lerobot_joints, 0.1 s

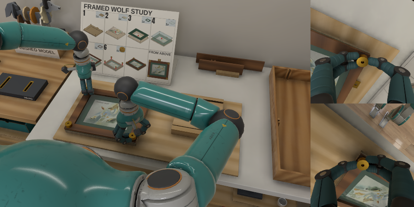R joints 81 39 -61 113 73 -99 -41, 398 -45 837, 0 -1 -100, -62 79 0, 15, tips 0 -18 129, 12 15 130, -12 14 130. L joints 115 49 -115 74 -64 62 60, 589 197 838, -1 1 -100, 93 36 -1, 16, tips 0 19 130, 12 -14 130, -12 -15 130. Torso joints 435. Base. Camera -155 -275 1636, 66 18 -73, 24 -97 -2
{"right_j1.pos": 81.4, "right_j2.pos": 38.6, "right_j3.pos": -61.1, "right_j4.pos": 112.8, "right_j5.pos": 73.4, "right_j6.pos": -99.3, "right_j7.pos": -41.4, "right_grip.pos": 12, "right_thumb_x.pos": 0.0, "right_thumb_y.pos": -17.6, "right_thumb_z.pos": 129.2, "right_index_x.pos": 11.5, "right_index_y.pos": 15.1, "right_index_z.pos": 130.2, "right_middle_x.pos": -11.5, "right_middle_y.pos": 14.3, "right_middle_z.pos": 130.2, "left_j1.pos": 115.4, "left_j2.pos": 49.1, "left_j3.pos": -114.6, "left_j4.pos": 73.6, "left_j5.pos": -64.4, "left_j6.pos": 61.8, "left_j7.pos": 59.8, "left_grip.pos": 13, "left_thumb_x.pos": 0.0, "left_thumb_y.pos": 19.0, "left_thumb_z.pos": 129.7, "left_index_x.pos": 11.5, "left_index_y.pos": -14.3, "left_index_z.pos": 130.0, "left_middle_x.pos": -11.5, "left_middle_y.pos": -15.0, "left_middle_z.pos": 129.8, "t1.pos": 435.4, "forward.pos": 0.0, "left.pos": 0.0, "turn_left.pos": 0.0}

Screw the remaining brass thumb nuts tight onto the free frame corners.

{"right_j1.pos": 82.1, "right_j2.pos": 38.9, "right_j3.pos": -61.5, "right_j4.pos": 113.1, "right_j5.pos": 73.8, "right_j6.pos": -99.2, "right_j7.pos": -15.3, "right_grip.pos": 0, "right_thumb_x.pos": 0.0, "right_thumb_y.pos": -11.0, "right_thumb_z.pos": 125.5, "right_index_x.pos": 11.5, "right_index_y.pos": 10.0, "right_index_z.pos": 128.1, "right_middle_x.pos": -11.5, "right_middle_y.pos": 8.3, "right_middle_z.pos": 127.1, "left_j1.pos": 114.1, "left_j2.pos": 49.9, "left_j3.pos": -111.2, "left_j4.pos": 74.0, "left_j5.pos": -67.5, "left_j6.pos": 63.5, "left_j7.pos": 33.9, "left_grip.pos": 1, "left_thumb_x.pos": 0.0, "left_thumb_y.pos": 12.1, "left_thumb_z.pos": 126.9, "left_index_x.pos": 11.5, "left_index_y.pos": -8.2, "left_index_z.pos": 127.0, "left_middle_x.pos": -11.5, "left_middle_y.pos": -8.7, "left_middle_z.pos": 126.6, "t1.pos": 433.8, "forward.pos": 0.0, "left.pos": 0.0, "turn_left.pos": 0.0}
